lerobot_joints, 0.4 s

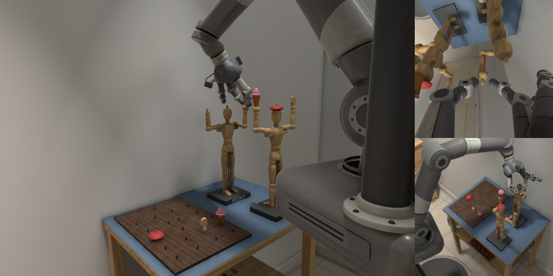R joints -14 26 -5 85 -59 85 -5, 665 -54 394, 10 -56 -82, 100 5 9, 21, tips 0 -23 176, 30 114 166, 0 21 178, -30 118 163. Torso joints 791. Camera -278 472 454, 91 -36 -19, -37 -93 -3
{"j1.pos": -13.9, "j2.pos": 26.3, "j3.pos": -5.3, "j4.pos": 85.2, "j5.pos": -59.2, "j6.pos": 85.1, "j7.pos": -4.7, "grip.pos": 14, "thumb_x.pos": 0.0, "thumb_y.pos": -23.3, "thumb_z.pos": 175.8, "index_x.pos": 30.3, "index_y.pos": 113.9, "index_z.pos": 165.8, "middle_x.pos": 0.0, "middle_y.pos": 21.0, "middle_z.pos": 178.3, "ring_x.pos": -30.3, "ring_y.pos": 118.2, "ring_z.pos": 162.6, "t1.pos": 791.4}

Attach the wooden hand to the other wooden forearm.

{"j1.pos": -16.7, "j2.pos": 24.3, "j3.pos": -4.9, "j4.pos": 86.8, "j5.pos": -60.1, "j6.pos": 87.5, "j7.pos": -3.4, "grip.pos": 13, "thumb_x.pos": 0.0, "thumb_y.pos": -23.0, "thumb_z.pos": 175.7, "index_x.pos": 30.3, "index_y.pos": 124.3, "index_z.pos": 157.0, "middle_x.pos": 0.0, "middle_y.pos": 20.6, "middle_z.pos": 178.3, "ring_x.pos": -30.3, "ring_y.pos": 124.4, "ring_z.pos": 157.3, "t1.pos": 791.5}
